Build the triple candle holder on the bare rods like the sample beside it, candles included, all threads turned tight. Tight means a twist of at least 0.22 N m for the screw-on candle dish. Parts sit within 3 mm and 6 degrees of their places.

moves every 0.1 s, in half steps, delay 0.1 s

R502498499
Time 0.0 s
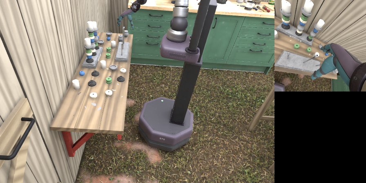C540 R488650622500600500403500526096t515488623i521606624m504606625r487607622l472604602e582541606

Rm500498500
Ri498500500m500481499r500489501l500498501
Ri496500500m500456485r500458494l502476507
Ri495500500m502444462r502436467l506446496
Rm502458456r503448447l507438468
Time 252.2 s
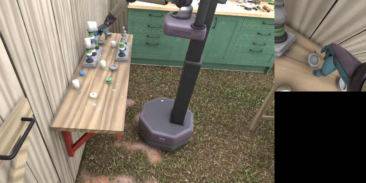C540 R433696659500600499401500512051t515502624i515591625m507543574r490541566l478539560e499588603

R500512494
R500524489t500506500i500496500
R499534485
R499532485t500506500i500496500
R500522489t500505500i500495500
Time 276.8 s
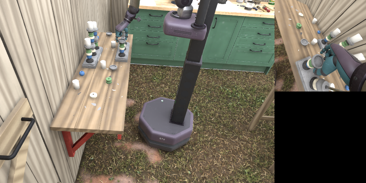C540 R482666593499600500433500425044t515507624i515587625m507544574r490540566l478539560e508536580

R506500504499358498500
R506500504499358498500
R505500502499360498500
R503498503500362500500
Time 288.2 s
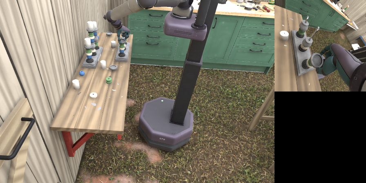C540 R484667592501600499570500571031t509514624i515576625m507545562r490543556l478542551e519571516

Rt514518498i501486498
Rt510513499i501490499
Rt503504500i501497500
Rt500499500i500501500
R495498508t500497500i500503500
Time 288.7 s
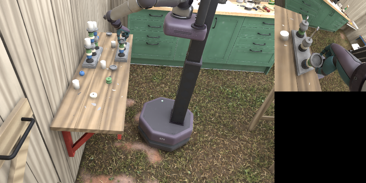C540 R484667592501600499570500571033t508512624i514576625m507545562r490543556l478542551e519571516

Rt502495500i500506500m500500501
Rt506490500i501514500m500499505r500500503l500500503
Rt507490500m500499506r500499504l500499504
Rt505496501i501507500m500500506r500498507l501497506
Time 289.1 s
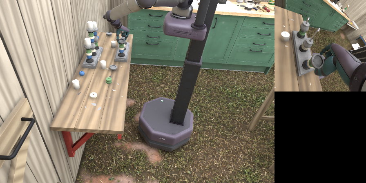C540 R483667593500600500570500571049t513503624i515589625m507544567r490543558l478542553e518571516

Rm500500506r500499504l501498503
Rt500503500i500499500m500500505r500500503l500500502
R503498501500494500500t500502500m500499504r500500502l500500502
R503498501500470500500
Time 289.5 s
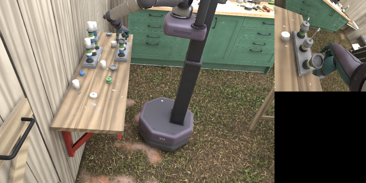C540 R483667593500600500570500572048t515504624i515590625m507544573r490542563l478540557e519571516

R503496501500444500500r500500502
R503496501500426500500r500499501l501500501
R502492499500426500500r500499501
R496478495501446502500r500499501l501499501
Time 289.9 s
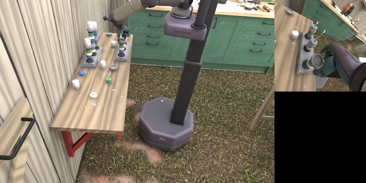C540 R483667593500600500544500590048t515504624i515590625m507543574r490541565l479540559e523568513

R488462485501466504500t500505500i500494500l500499501
R473456469502474506500e538476477
R457460450501470508500i500495500e543482473
R444476431502464510500t500504500i500496500
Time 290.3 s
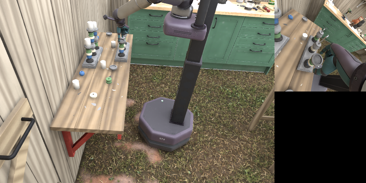C540 R480661590498600500522500598041t515508624i515585625m507543574r490540566l479539560e529562509

R437494419501460513500t499500500i500499500
R435518414501458515500t500505500i500494500l500500499
R435536409500456517500t500499500i500499500l501500500
R438548410498456518500t500506500i500493500m500500499r500500499l500500499
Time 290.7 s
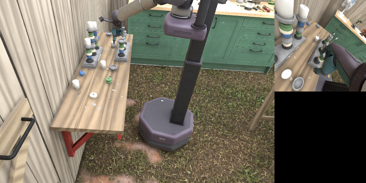C540 R469661576491600500498500600036t515511624i515580625m507543574r490540566l478539559e536561504

R439554412496456517500t500501500i500501500m499500500r500500501l500500501
R441554418496456517500i500502500
R440554420495456515500m500500501r500500501
R440554420495456515500
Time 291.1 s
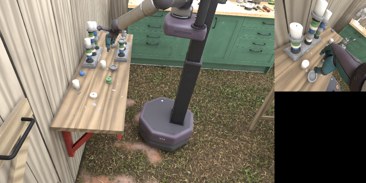C540 R456671559482598494469500595035t515513624i515581625m506543574r490540566l478539560e538568501

R438556421492456514500
R435562420492456514500
R433564421490456514500
R430566422490456514500
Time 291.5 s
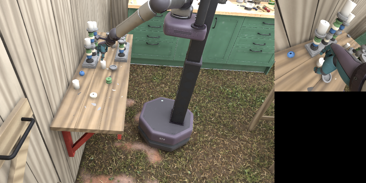C540 R444682544477596484445500583035t515512624i515581625m506543574r490540566l478539560e533573504

R424560430490456512500
R417552446489456511500
R413538463489458511500
R415522485490462508500
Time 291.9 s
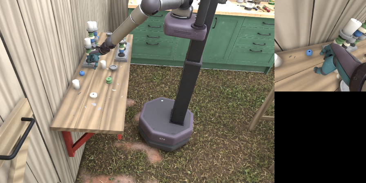C540 R430692533477593473425501566035t515512624i515581625m506543574r490540566l478539560e519577514

R423510501492468507500
R442508511493476505500
R464512514495484504500
R484510508
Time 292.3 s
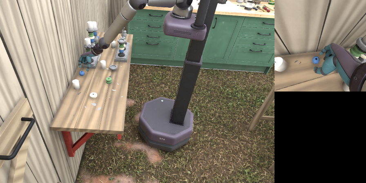C540 R419694533479592466415501553035t515512624i515581625m506543574r490540566l478539560e507577531

hold
R501498502
hold
hold
hold
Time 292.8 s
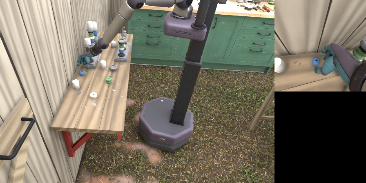C540 R418695533479591465415500552035t515512624i515581625m506543574r490540566l478539560e505577533

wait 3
R500506500
R496516500
R495530498
R494536496t500505500i500495500
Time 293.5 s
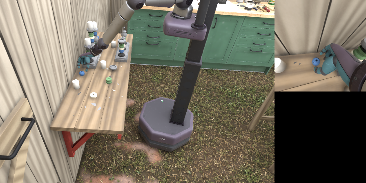C540 R418696533479591465415500552035t515512624i515581625m506543574r490540566l478539560e505579533

R496536495
R499528496t500505500i500495500
Rt500504500i500495500
R502506499t500504500i500495500
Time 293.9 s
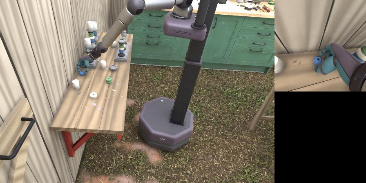C540 R417703532479591465415500552028t515517624i515576625m506543574r490540566l478539560e506587532

R503500501t500504500i500495500
Rt500504500i500495500
Rt500504500i500495500
R503496501t500501500i500498500
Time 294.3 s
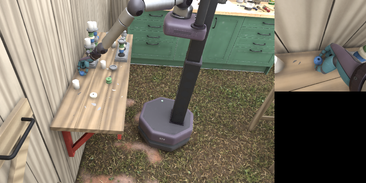C540 R417703532479591465415500552021t515521625i515571626m506543574r490540566l478539560e506587532

R509484501500502500500t500505499i500495499m500500499r500500499l501500499
R520468501t501511498i501490498m500500497r500500497l501500497
R546454504500506500500t501515496i502486496
R571448513500510500500t501514497m500500497r500500497l501500497
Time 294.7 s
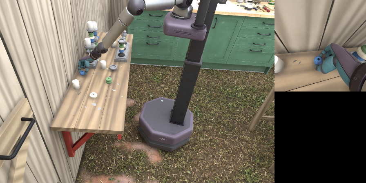C540 R418700532479591465415500553019t515523624i515570625m507543572r490540565l479539558e507582530

R591444530500512500500t501515497i502485496m500500497r500500497l501500497
R598440550500512500500m500500497r500500497
R595436569500510500500m500500497r500500497l500500498
R586434585500508500500m500500497r500500497l500500498e503408531
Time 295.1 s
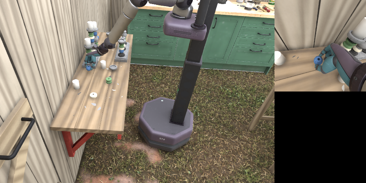C540 R431692536476591467419500558018t515523624i515569625m507543569r490540561l479539555e510570527

R576432593500506500500
R571432597m500500497r500501497l500501498
R570432600499504498500
R569432602499504498500
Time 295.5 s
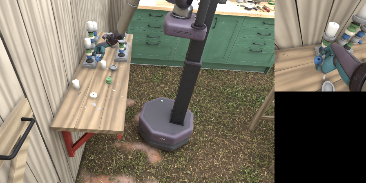C540 R444681551475591468421500561018t515523624i515569625m507543566r491540558l479539553e510554534

R567432603500504500500m500501498r499501499l500501499e504424573
R567434603500504500500e509430574
R569434602500504500500e513432574
R569434602500506500500m500501499r500502499l500501499
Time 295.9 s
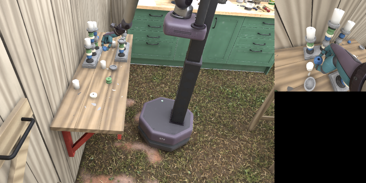C540 R457668571474591469423500564019t515523624i515569625m507544563r490541557l478541552e511538550

R567432603500506500500
R566430601500506500500
R564428602500506500500
R564428600500506500500
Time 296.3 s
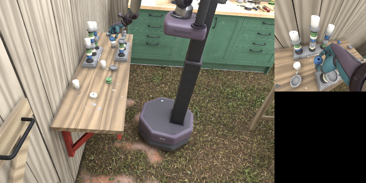C540 R467658586473591470425500566019t515523624i515569625m507545562r490543556l478542551e514529561

R564430602500506500500e558434580
R564432602498506501500e563440576
R563442604497508499500
R561454605499508498500
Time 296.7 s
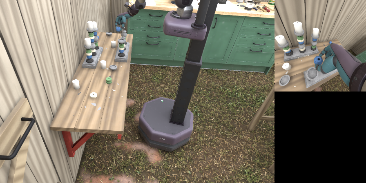C540 R479644606472591470428500569019t515523624i515569625m507545562r490543556l478542551e527515578

R556476596500508500500
R547494583
R533508558500504500500
R518512536
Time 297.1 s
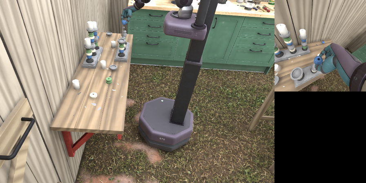C540 R487640620471591471430500572019t515523624i515569625m507545562r490543556l478542551e531513587

hold
hold
hold
hold
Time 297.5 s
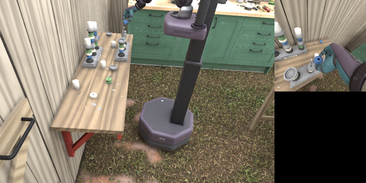C540 R489642625471591472431501573019t515523624i515569625m507545562r490543556l478542551e530514590

hold
hold
R502500499
hold
hold
R502500499
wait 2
R492500490
R483500483
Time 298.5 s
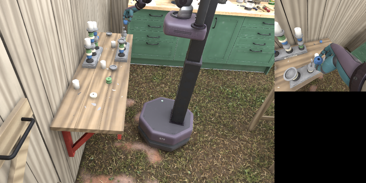C540 R489642624471591472431501573019t515523624i515569625m507545562r490543556l478542551e529514590

R476504475
R476506477
R483510483
R492512490
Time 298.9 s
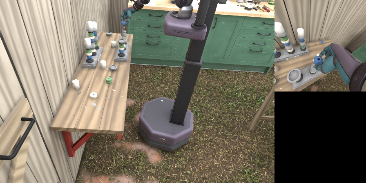C540 R484643620471591472431501572019t515523624i515569625m507545562r490543556l478542551e527515587

R499510496
R502508499
R503510501
R503516501
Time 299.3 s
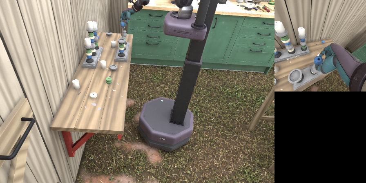C540 R484645620471591472431500572019t515523624i515569625m507545562r490543556l478542551e525517587

R503526501e468528499
R502538499
R502554499
R503566501
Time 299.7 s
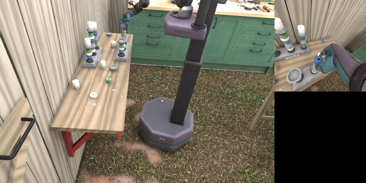C540 R484650620471591472431501572019t515523624i515569625m507545562r490543556l478542551e521521587

R503578501
R503580501
R502566499
R504548499t502512498i501489498
